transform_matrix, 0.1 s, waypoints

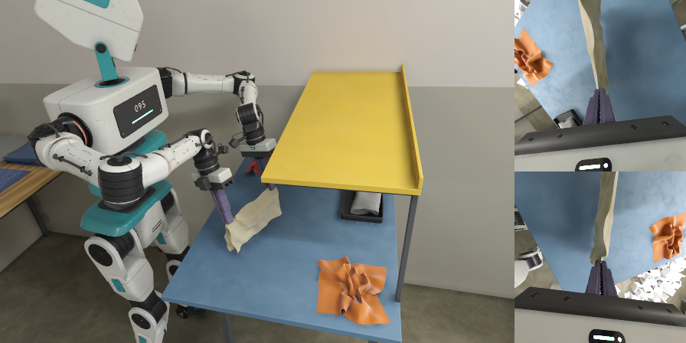R 421 -57 146, 26 -9 -96, 92 -29 27, 2. L 485 145 146, 25 -8 -96, -92 29 -27, 2. Base. Camera 887 -815 841, -36 77 -52, 92 37 -9
right matrix: 0.305 0.917 0.257 0.421 0.952 -0.292 -0.086 -0.057 -0.004 0.271 -0.963 0.146; gripper: 0.002
left matrix: -0.300 -0.919 0.254 0.485 -0.954 0.290 -0.080 0.145 0.000 -0.266 -0.964 0.146; gripper: 0.002
base: 0.000 0.000 0.000

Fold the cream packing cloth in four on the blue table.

right matrix: 0.488 0.814 0.316 0.422 0.873 -0.451 -0.187 -0.069 -0.010 0.367 -0.930 0.141; gripper: 0.000
left matrix: -0.488 -0.816 0.310 0.530 -0.873 0.454 -0.179 0.111 0.005 -0.357 -0.934 0.141; gripper: 0.000
